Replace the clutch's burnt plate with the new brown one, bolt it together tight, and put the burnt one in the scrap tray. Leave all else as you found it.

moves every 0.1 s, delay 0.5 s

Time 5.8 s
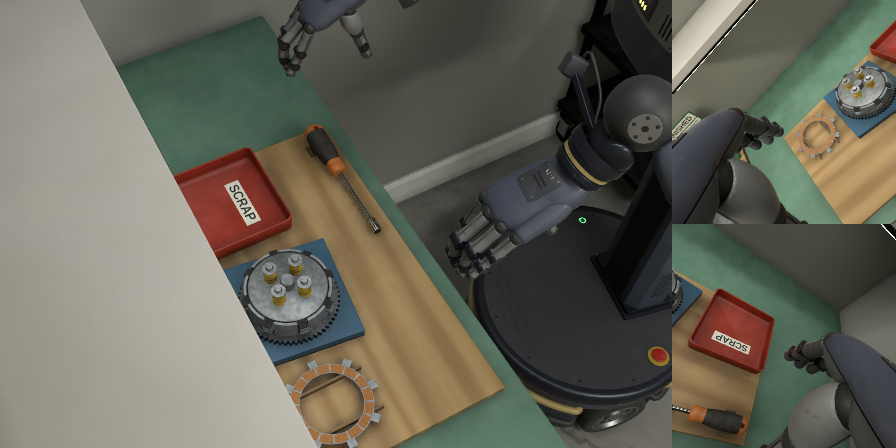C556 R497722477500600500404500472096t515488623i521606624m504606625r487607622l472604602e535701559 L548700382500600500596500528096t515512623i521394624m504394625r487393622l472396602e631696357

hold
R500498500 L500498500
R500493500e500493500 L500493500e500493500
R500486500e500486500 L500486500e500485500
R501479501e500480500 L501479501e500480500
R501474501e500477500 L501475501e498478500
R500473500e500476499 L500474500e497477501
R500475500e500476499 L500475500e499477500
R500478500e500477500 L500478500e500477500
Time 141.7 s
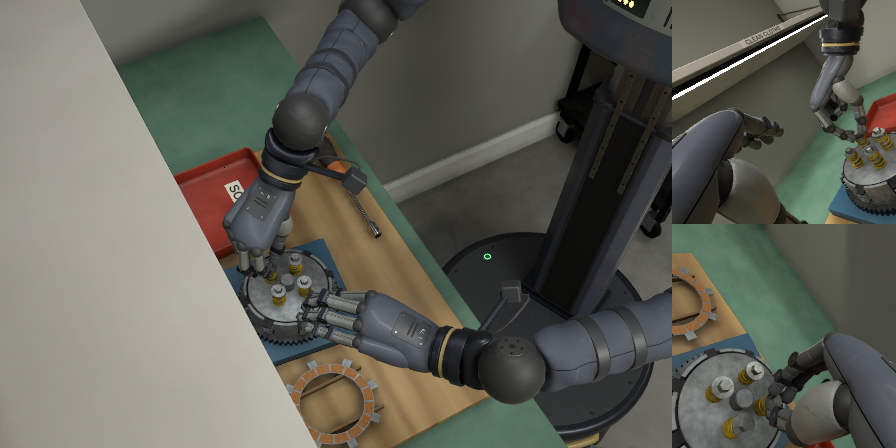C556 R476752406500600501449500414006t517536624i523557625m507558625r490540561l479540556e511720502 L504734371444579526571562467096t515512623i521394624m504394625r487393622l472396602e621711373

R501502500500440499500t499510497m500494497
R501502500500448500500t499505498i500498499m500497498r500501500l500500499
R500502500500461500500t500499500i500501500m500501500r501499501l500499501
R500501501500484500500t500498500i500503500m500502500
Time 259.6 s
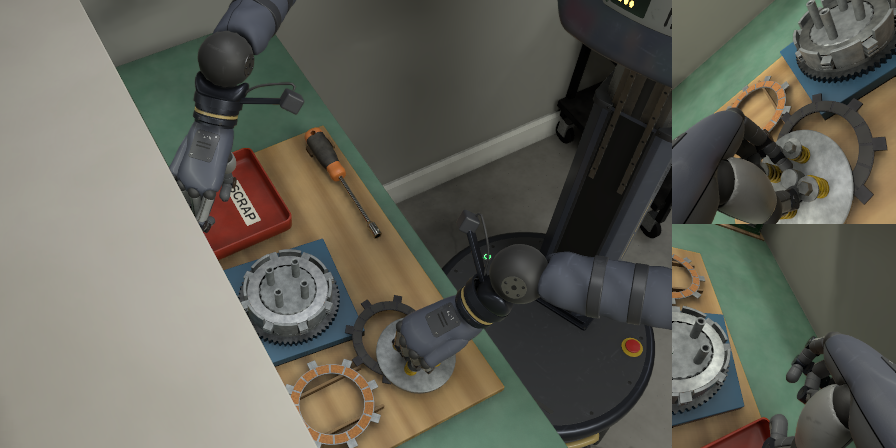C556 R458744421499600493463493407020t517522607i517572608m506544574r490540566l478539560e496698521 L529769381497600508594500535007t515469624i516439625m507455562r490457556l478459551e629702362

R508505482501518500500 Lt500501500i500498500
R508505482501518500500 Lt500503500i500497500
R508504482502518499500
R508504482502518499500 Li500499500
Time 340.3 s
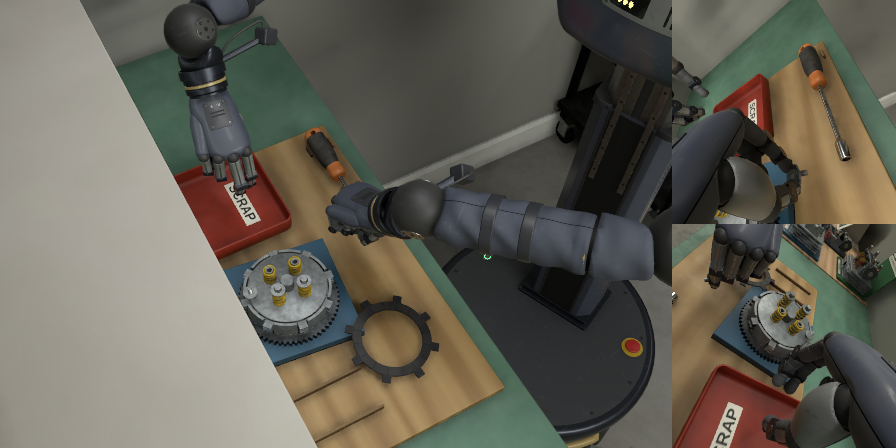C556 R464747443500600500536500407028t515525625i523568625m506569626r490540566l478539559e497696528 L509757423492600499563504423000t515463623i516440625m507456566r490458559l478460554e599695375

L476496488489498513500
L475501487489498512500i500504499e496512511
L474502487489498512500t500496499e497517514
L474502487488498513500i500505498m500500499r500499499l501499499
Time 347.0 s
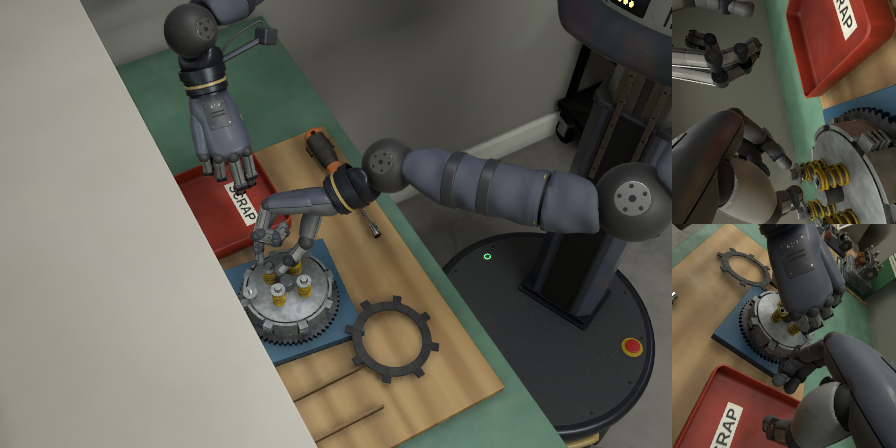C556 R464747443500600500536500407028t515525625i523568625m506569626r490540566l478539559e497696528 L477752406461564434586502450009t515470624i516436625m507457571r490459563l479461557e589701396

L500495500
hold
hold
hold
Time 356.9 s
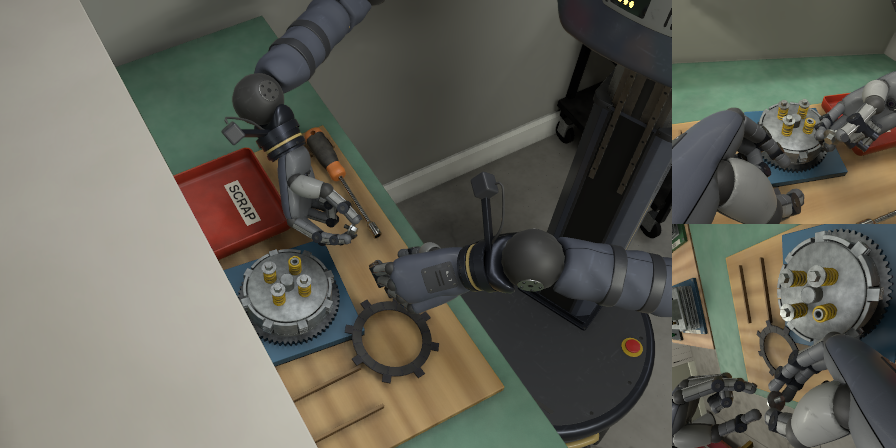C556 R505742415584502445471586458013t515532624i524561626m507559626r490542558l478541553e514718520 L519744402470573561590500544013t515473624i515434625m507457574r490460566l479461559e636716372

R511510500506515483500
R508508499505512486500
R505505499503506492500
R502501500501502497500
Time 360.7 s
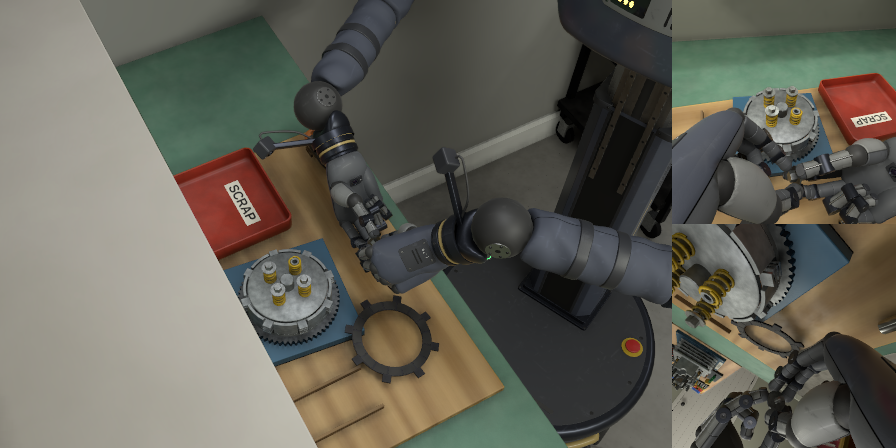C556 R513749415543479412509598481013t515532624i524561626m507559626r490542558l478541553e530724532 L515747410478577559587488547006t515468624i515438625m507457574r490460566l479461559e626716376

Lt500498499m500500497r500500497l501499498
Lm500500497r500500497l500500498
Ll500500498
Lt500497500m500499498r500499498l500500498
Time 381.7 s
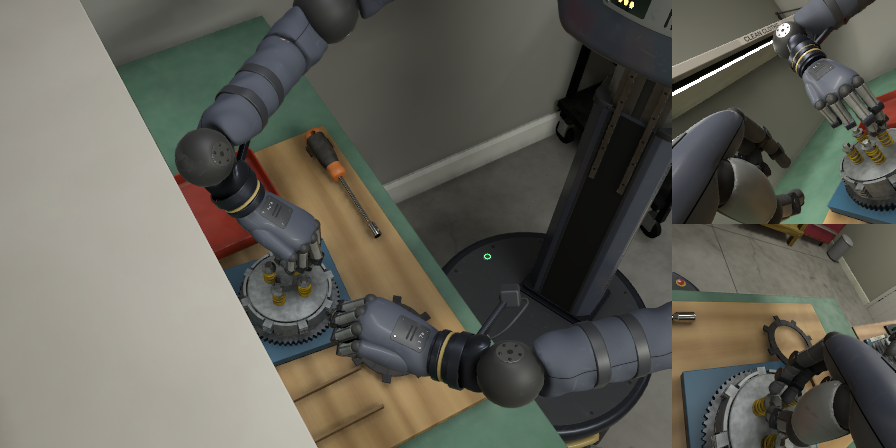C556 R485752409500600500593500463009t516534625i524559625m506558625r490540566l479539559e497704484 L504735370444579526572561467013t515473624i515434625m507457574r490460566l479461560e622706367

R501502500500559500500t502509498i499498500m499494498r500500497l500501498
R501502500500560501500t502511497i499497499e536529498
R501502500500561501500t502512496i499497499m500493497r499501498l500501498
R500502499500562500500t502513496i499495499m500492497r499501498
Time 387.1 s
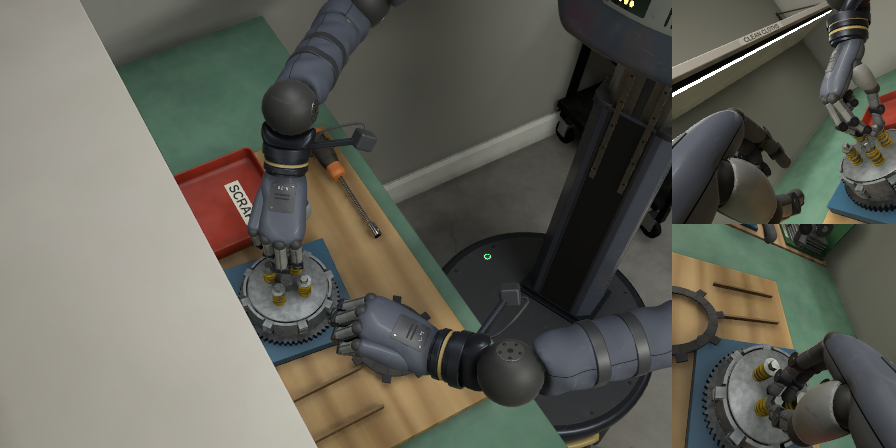C556 R485752409500600501475501403006t513536624i523556625m506558625r490540561l478540555e512720507 L504735371444579526572561467013t515473624i515434625m507457574r490460566l479461560e622706367

R500502500500542501500t500500501i500499500m501500500r500499501l500499501
R500501500t501498500i500502500m500502500
R500500500500496500500t501497500i500504500m500503500r500500501
R499499500500472500500t501496500i500504500m500504500
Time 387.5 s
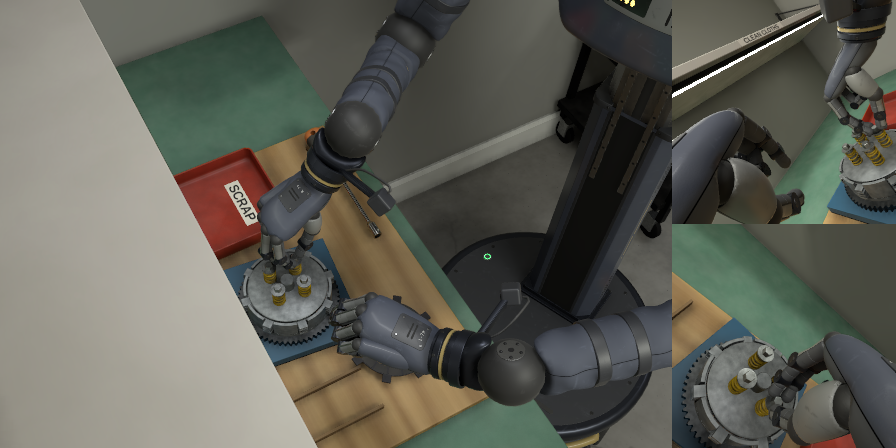C556 R485752410500600500409500459005t513537624i523556624m507558625r490541558l478541553e529731492 L504735371444579526571562467013t515473624i515434625m507457574r490460566l479461560e622706367

R498500500499453500500i500503500e477498547
R499500501499443500500t500498500
R500499502499439500500
R500499501499439500500t499499500m500501500
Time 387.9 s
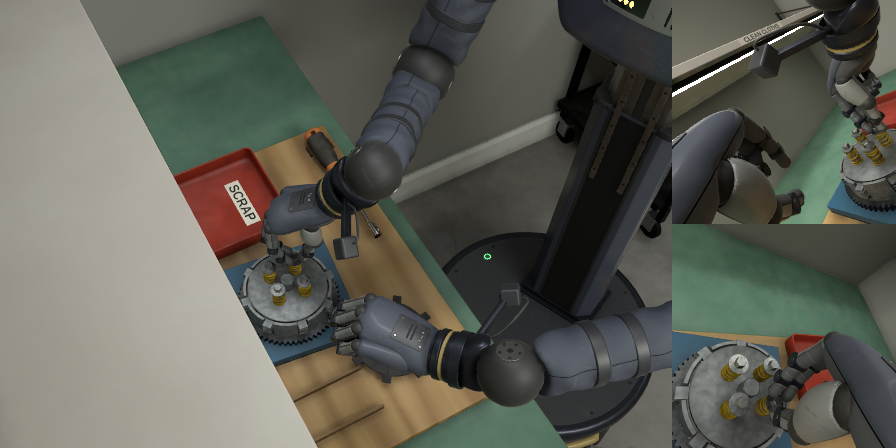C556 R485752409500600500401500516006t512537624i524556624m507559625r490541558l478541553e534731478 L504735371444579526572561467013t515473624i515434625m507457574r490460566l479461560e622706367

R499499499499439499500
R499499499499440499500t500499500r500500501l501500501
R499498500498443499500
R499498500498445499500
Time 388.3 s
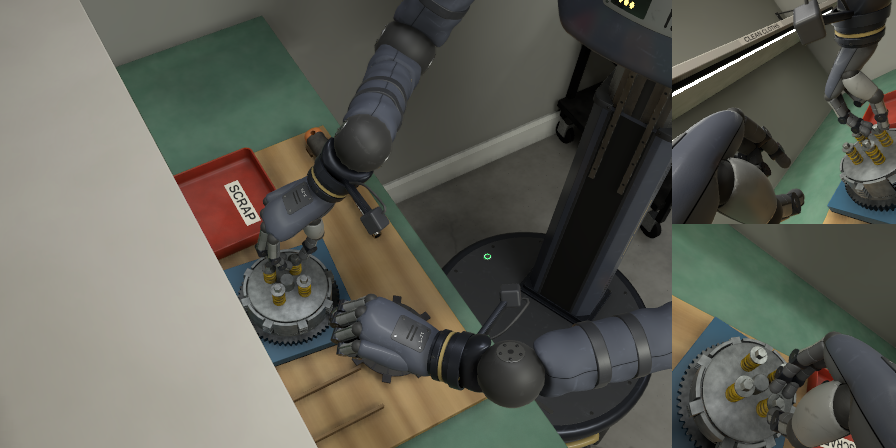C556 R485752409500600501409501458013t514533624i524560624m507562625r490541559l478541553e525730494 L504735371444579526572562467013t515473624i515434625m507457574r490460566l479461560e622706367

R499498500499445499500r500500501l500500501
R499499499499444499500t501500500i500501500r500499503l500498503
R499499499499442499500i500502501r500499504l500499504
R500500499499443499500t502504501i500498501m500497501r500500505l501499505
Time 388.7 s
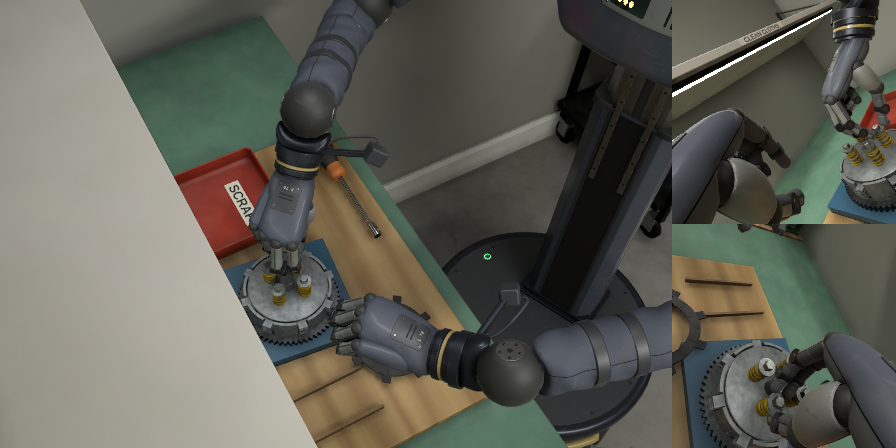C556 R486752409500600502475502403015t513532624i523560624m507563625r490541559l478541553e509718508 L504735371444579526572561467013t515473624i515434625m507457574r490460566l479461560e622706367

R501500499500454500500i500498501r500500504
R501501500500470500500t501504500i500496500m500495500
R500502501500496500500i500499499m500499499
R500502500500520500500t500508497i500497498m500498498r500500499l500500499
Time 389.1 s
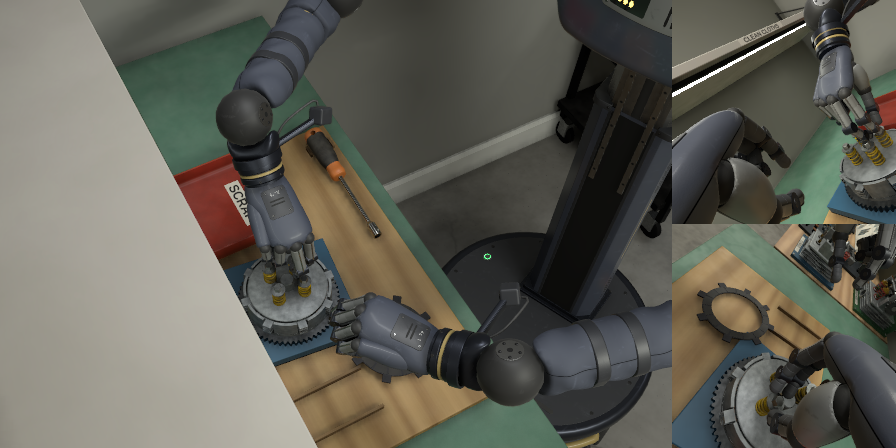C556 R485752410500600501553501415015t513531624i523560624m506562625r490541561l478540555e499709500 L504735371444579526572561467013t515473624i515434625m507457574r490460566l479461560e622706367

R500502501501541501500t499509497i499498499r500500497l500500497
R500502501500555501500t500508498
R501502500500560500500t502507498r500500497l500500497
R502501499499559500500m500497500l500501498e527528536
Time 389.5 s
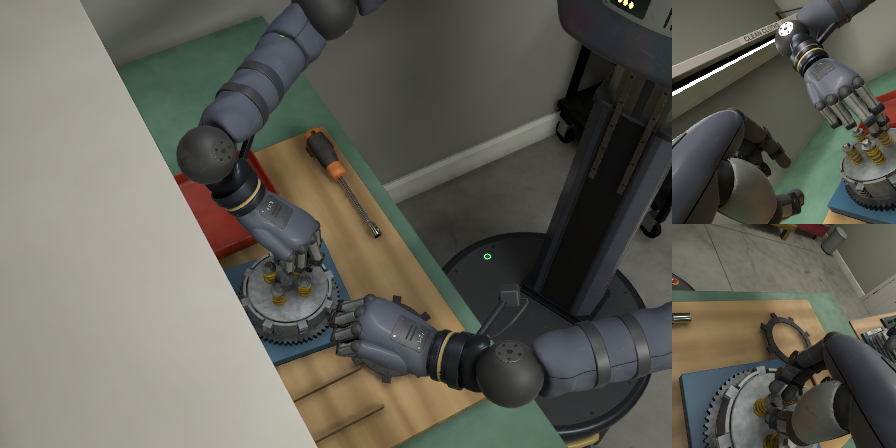C556 R485752409500600500594500466011t516533625i524560626m506559626r490540566l479539560e496703484 L504736371444579526572561467013t515473624i515434625m507457574r490460566l479461560e622706367

R501502499499559500500r500501498e538536522
R500502500500560500500m500498500
R500502500500561500500e539530498
R500502500499561501500
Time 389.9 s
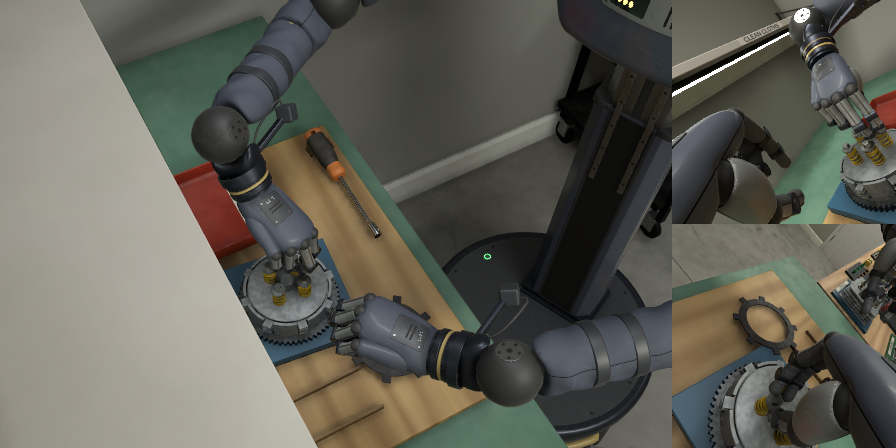C556 R485752409499600501566501425009t514535624i523559625m507559624r490540564l479539557e498708497 L504735371444579526572561467013t515473624i515434625m507457574r490460566l479461560e622706367

R500502500499562501500
R500502499500563500500
R500502499500563500500e535515450
R500502499500561501500e516503452
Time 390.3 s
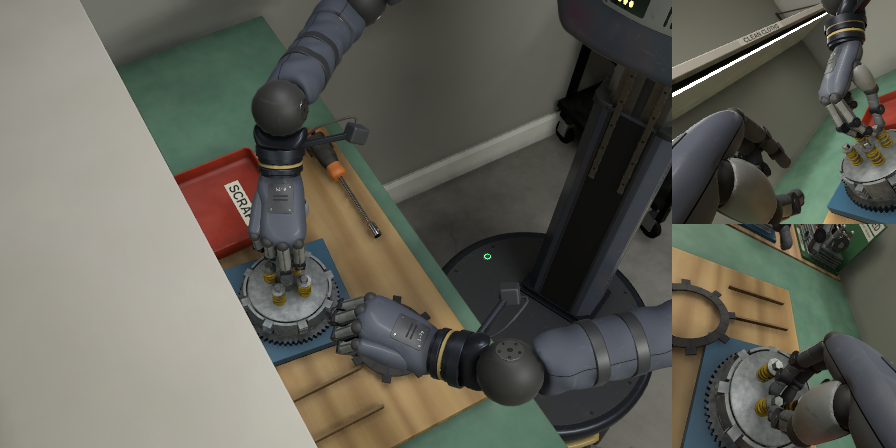C556 R485752410500600501487501401008t514535624i523558625m507559625r490541561l478540555e510719507 L504735371444579526571561467013t515473624i515434625m507457574r490460566l479461560e622706367

R500502499500550501500e506496460
R499502500500537501500
R500502500500521500500
hold
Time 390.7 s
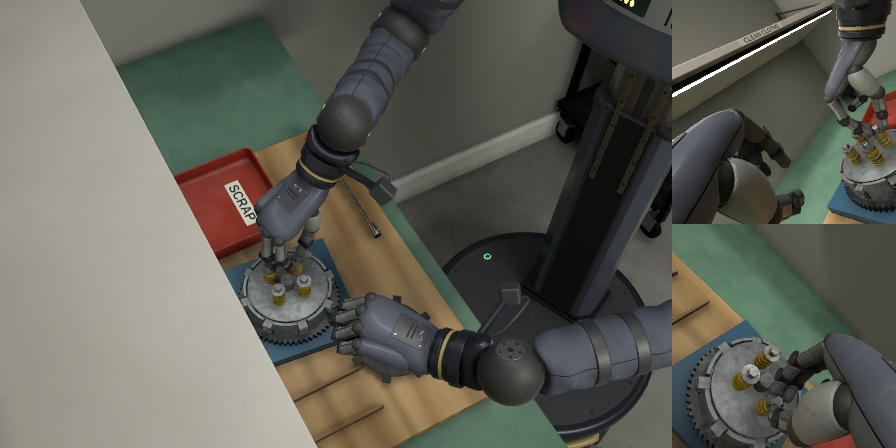C556 R485752410501600500415501447008t514536624i523558625m507559625r490541561l478540555e527731496 L504735371444579526571561467013t515473624i515434625m507457574r490460566l479461560e622706367

R499502500
R499502500500501501500
hold
hold
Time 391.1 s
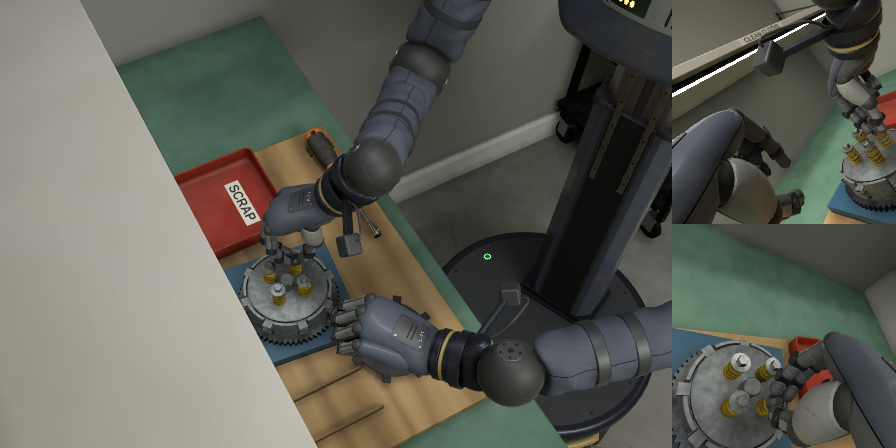C556 R485752410500600500401500516008t514536624i523558625m507559625r490541561l478540555e533731479 L504735371444579526571561467013t515473624i515434625m507457574r490460566l479461560e622706367

R499501500t501504499
R499500500499498500500t500502500i500499500m500499500
R499499500499489500500t500499500i500501500m500501500
R499498500499476500500t500498500i500502500m500502500
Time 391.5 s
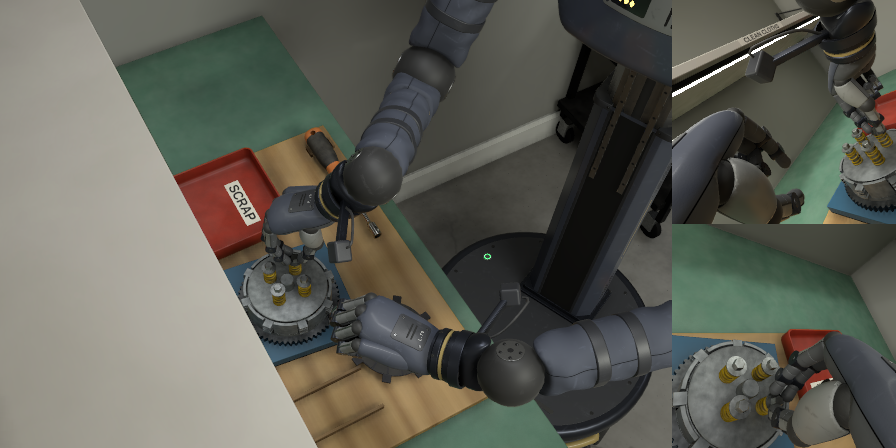C556 R485752410500600500403500523007t514536624i523558625m507559625r490541561l478540555e533730476 L504735371444579526571561467013t515473624i515434625m507457574r490460566l479461560e622706367

R499498500500460500500t500498500i500503500m500503500e481500540
R500499501500447500500i500501500
R500500501499441500500t500498500i500501500r500500501
R500499501499439500500l500500501
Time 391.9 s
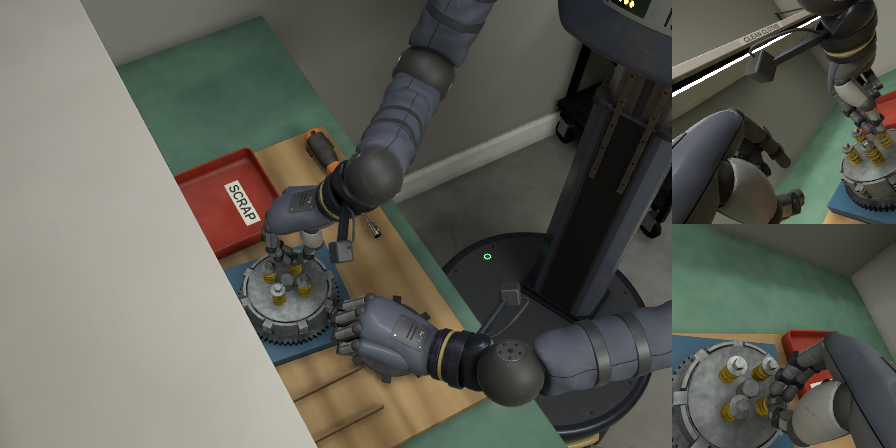C556 R485752409500600500402500520008t514536624i523558625m507559625r490541561l478540555e533730477 L504735371444579526572561467013t515473624i515434625m507457574r490460566l479461560e622706367

R500499500499439500500t501498500i500501500r500500502l500500502
R499499500499439499500r500500502
R499499500499442499500i500501500r500500502
R498498500499444499500r500500502l500500501
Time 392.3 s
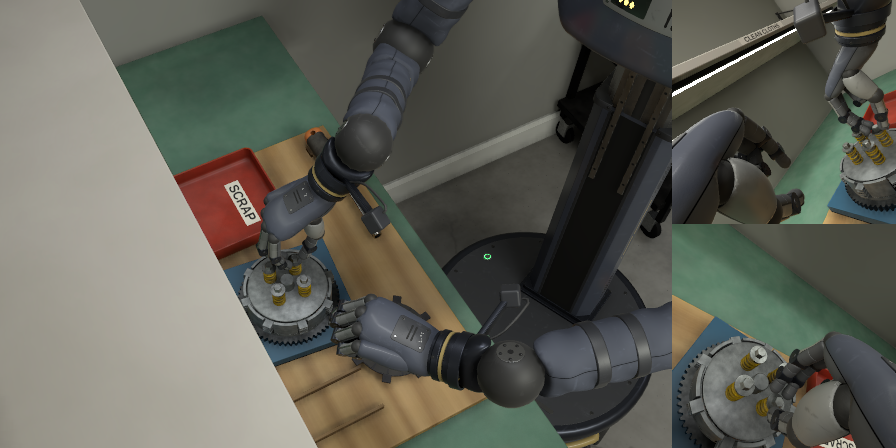C556 R486752409500600501409501458012t514534624i523561625m507562625r490541561l478540555e526730491 L504735371444579526572562467013t515473624i515434625m507457574r490460566l479461560e622706367

R499499499499445499500t500499500
R499498499499445499500r500500502
R500499499499443499500l500499501
R500499499499441499500i501501500m500499500l501499502
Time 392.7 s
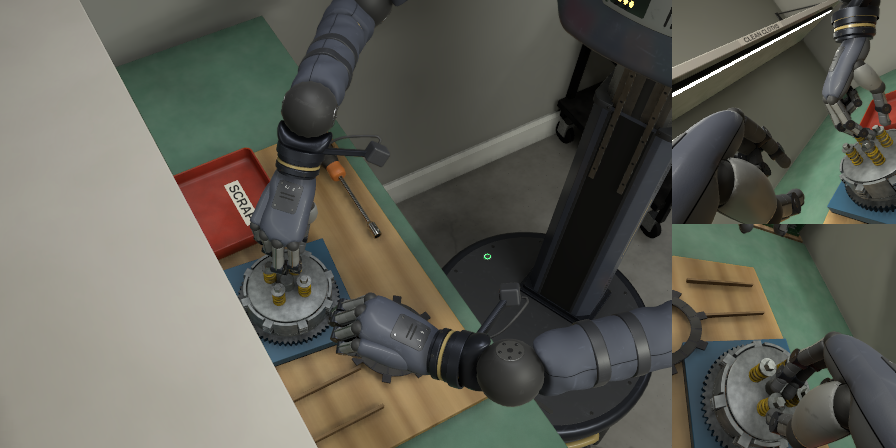C556 R486752410499600502475501403015t514532624i523561625m507562625r490541563l478540557e511720508 L504735371444579526572561467013t515473624i515434625m507457574r490460566l479461560e622706367

R500500499500448499500t501504500i501497500m500495500
R500501499500460500500
R500502500500483500500m500495500
R500501501500508500500t500504500i500497500
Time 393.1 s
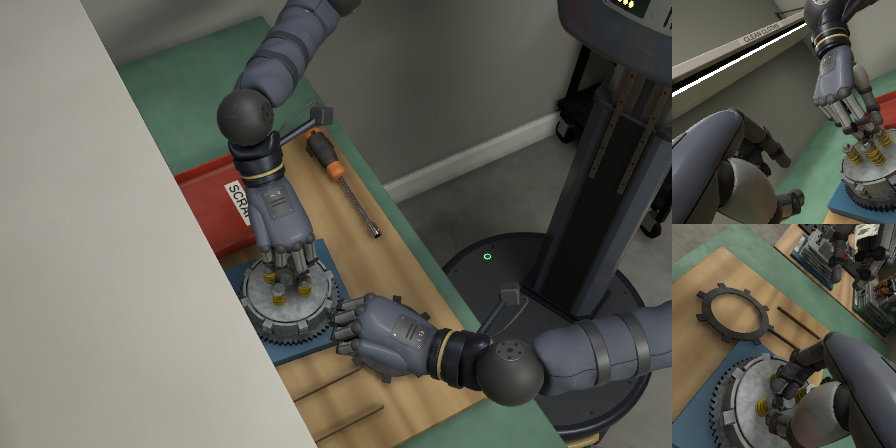C556 R485752410499600501553501415016t514531624i523562625m507562625r490541566l478540558e499709503 L504735371444579526572561467013t515473624i515434625m507457574r490460566l479461560e622706367

R500501502500532500500i500497500
R500502502501549501500t500503500i500499501m500499500
R500502501501558500500t501505499i499500500m499497499r500500499l500500499
R501502501500560500500t502506498i499499499m499495498r500500497l500500497e518519545
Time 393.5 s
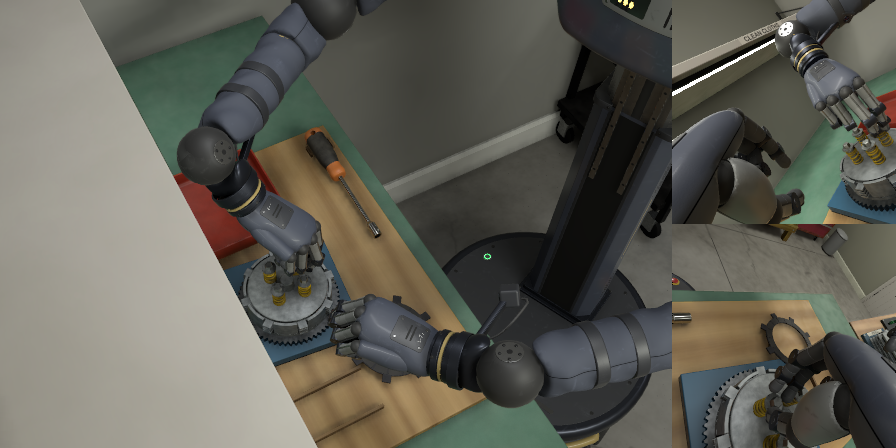C556 R485752409500600500594500466010t516533624i524560625m507558625r490541566l479539560e496703484 L504736371444579526572561467013t515473624i515434625m507457574r490460566l479461560e622706367

R501502501499559500500t502508498i499497499m500494498e532531530
R501502501499557500500r500500497l500500497e537534518
R501502501500558500500t502509498m500493498r500500497
R502502500500559500500
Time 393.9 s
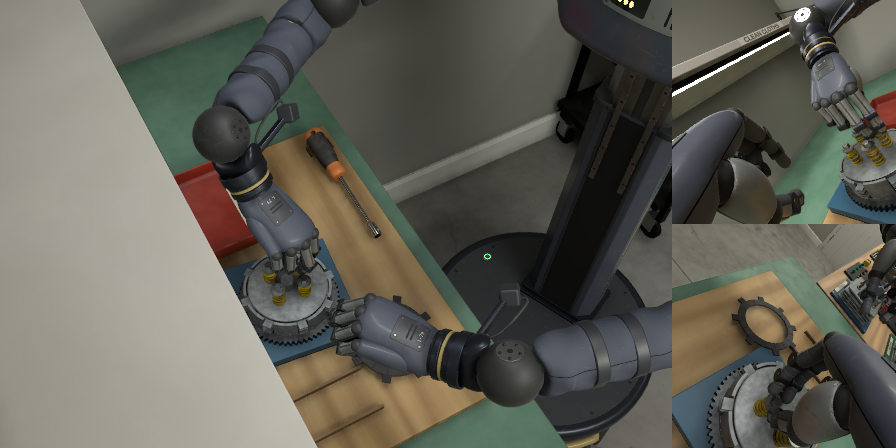C556 R485752409499600501566501425008t514534625i524558625m507558626r490541566l479539560e497706494 L504735371444579526572561467013t515473624i515434625m507457574r490460566l479461560e622706367

R501502500500561500500t502511497i499496499m499492497r499500497l500501498e543531477
R501502500500562500500t502512496m499491497
R501503500500563500500t502513495i499495498m499491496r500500497l501501498
R501503499500563500500t502512496i500496498r500501498l501501498e528511450
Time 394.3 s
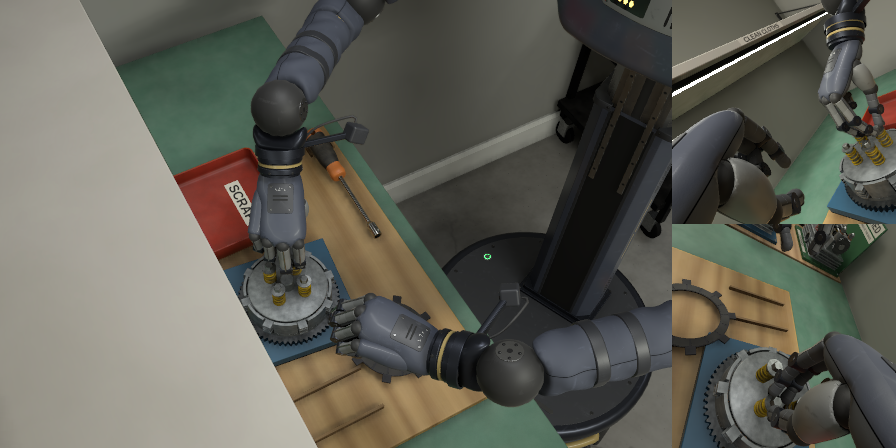C556 R485752409500600500488500401006t514535624i523556625m507557626r491541563l479539556e508717507 L504735371444579526572561467013t515473624i515434625m507457574r490460566l479461560e622706367

R502502499500557500500t501507498i500498499m500495498r500500499l500500499e510500455
R501502499500545501500t500501500i500500501m500499500r500500501l500500501
R501502499500526500500t500499500i499502500m500501500
R501500499500500500500t501498500i500503500m500503500l500500501e498499501
